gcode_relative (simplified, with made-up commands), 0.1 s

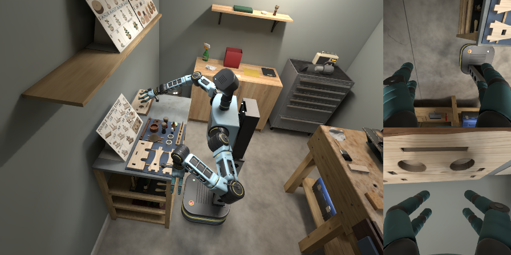R 705 -424 101, 86 9 -51, -7 100 6, 58, tips 19 -37 131, 19 37 131, -19 37 131, -19 -37 131. L 263 421 218, 0 0 -100, 0 -100 0, 112, tips 19 66 131, 19 -66 131, -19 -66 131, -19 66 131. Base. Camera 226 1024 1155, 1 -74 -67, -99 -10 11

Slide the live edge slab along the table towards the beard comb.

T1 G91 G1 X0.6 Y-1.4 Z-1.9 A-0.3 B0.3 C-0.4 S58.5
